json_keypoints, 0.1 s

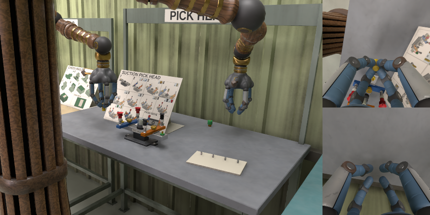R 766 -379 137, 0 0 -100, 54 84 0, 29, tips 0 -24 179, 25 0 179, 0 24 178, -25 0 179. L 396 149 138, 0 1 -100, 43 90 0, 11, tips 0 15 178, 16 0 178, 0 -15 178, -14 0 178. Base. Camera -524 -940 507, 76 60 -26, 63 -78 3
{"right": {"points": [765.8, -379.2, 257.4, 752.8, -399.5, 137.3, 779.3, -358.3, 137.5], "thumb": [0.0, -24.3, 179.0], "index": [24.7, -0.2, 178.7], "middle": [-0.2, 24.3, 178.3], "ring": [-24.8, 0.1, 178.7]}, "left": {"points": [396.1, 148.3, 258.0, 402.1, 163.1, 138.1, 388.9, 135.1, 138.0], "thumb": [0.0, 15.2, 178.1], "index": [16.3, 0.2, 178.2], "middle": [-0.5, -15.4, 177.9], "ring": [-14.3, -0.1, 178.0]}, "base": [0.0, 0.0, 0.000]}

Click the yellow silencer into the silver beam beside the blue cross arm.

{"right": {"points": [765.4, -379.6, 257.5, 752.5, -399.8, 137.4, 779.1, -358.7, 137.6], "index": [24.8, -0.2, 178.7], "middle": [-0.2, 24.4, 178.2], "ring": [-24.4, 0.1, 178.6]}, "left": {"points": [406.1, 102.2, 257.5, 409.4, 111.3, 137.5, 401.8, 92.8, 137.6], "thumb": [0.0, 2.4, 170.3], "index": [-3.4, 0.2, 166.3], "middle": [0.5, 3.1, 166.3], "ring": [5.2, -0.1, 166.3]}}
